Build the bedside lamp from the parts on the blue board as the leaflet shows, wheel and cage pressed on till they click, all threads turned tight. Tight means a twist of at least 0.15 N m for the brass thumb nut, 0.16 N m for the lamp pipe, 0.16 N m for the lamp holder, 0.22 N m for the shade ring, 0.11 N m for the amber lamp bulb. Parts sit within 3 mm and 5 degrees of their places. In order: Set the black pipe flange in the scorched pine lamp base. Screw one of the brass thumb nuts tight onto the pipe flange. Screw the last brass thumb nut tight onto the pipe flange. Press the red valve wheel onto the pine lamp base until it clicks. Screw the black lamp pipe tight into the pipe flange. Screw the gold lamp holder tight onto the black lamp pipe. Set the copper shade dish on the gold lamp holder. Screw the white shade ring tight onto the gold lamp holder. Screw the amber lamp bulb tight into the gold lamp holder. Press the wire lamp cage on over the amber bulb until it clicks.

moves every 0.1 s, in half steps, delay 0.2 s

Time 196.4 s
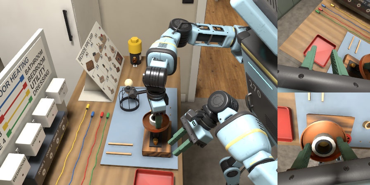C540 R511693434500600500479500598062e538634505 L522676384432571481473499596035e586649324

R500500500500506500478
R500500500500532500500
R500502500500562500500e502490496
R500502500500588500500
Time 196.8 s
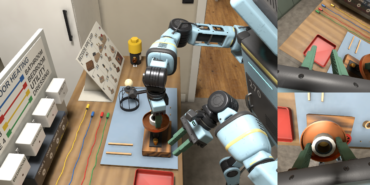C540 R512693434500600501483499599052e538634506 L522676384432571481473499596035e586649324

R500502500500602500500
R500502500500608500500e503488497
R500502500500610500500
R500502500500610500500e503486497
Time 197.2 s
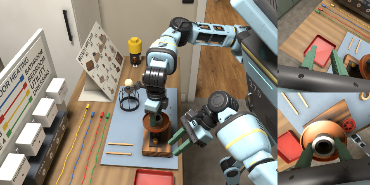C540 R512693434501600500558499582050e539632505 L522676384432571481473499596035e586649324

R500502500500608500500
R500502500500608500500e503486497
R500502500500610500500
R500502500500610500500e505482496
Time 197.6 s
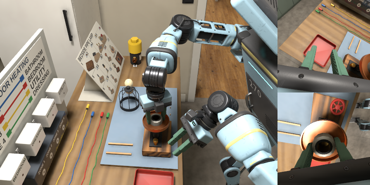C540 R512693434501600500599499513050e539629505 L522676384432571481473499596035e586649324

R500500500500608500500
R500500500500608500500
R499500498500610500500e506482495
R499500498500610500500
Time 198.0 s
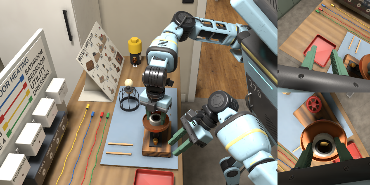C540 R512693434501600499576499435050e540626504 L522676384432571481473499596035e586649324

R499500498501608502500e508480491
R499500498501608502500
R499500498498610501500e509478495
R499500498500610500500
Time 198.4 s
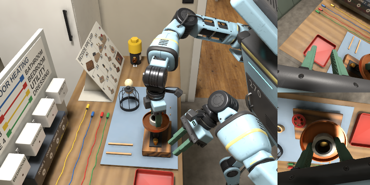C540 R512693434501600499514499401050e541622503 L522675385432571481473499596035e586649324

R499500498500608500500e511476488
R499500498500608503500
R499500498501608502500e511478485
R499500498500610500500e513476484
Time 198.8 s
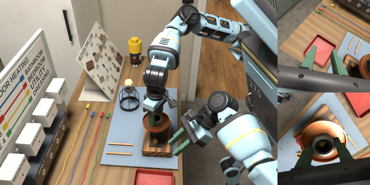C540 R512694434500600499437500423050e543618501 L522676385432571481473499596035e586649324

R499500498498602501500
R499500498498562501500
R499500498500522500500
hold
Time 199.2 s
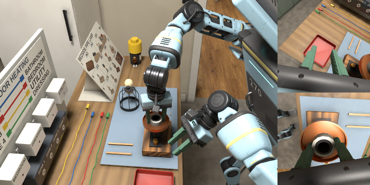C540 R512694434500600500401500490050e546613498 L522676385432571481473499596035e587648324

hold
R499500498500466500512
R499498498500430500500e493510511
R500500500500406500500
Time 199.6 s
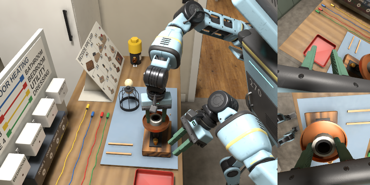C540 R512694434500600500402500482057e545614498 L522676384432571481473499596035e587648324

R501500502500392500500e490518519
R501500502500388500500
R500500500500386500500e489522512
R499498498500386500500
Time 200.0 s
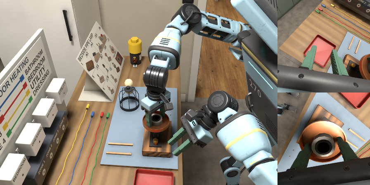C540 R512694434500600499442499418062e543618501 L522676384432571481473499596035e586649324

R500502500500388500500e491522511
R500500500500388500500
R500500500500386500500e492520507
R500500500502386499500
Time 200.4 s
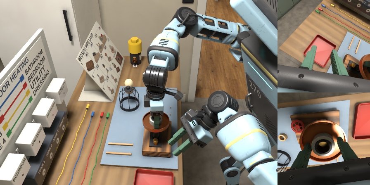C540 R511693434500600499513499401062e542621503 L522676384432571481473499596035e586649324

R501502502502388499500e494520502
R501502502500388500500
R500500500500386500500e497514503
R500502500500386500500
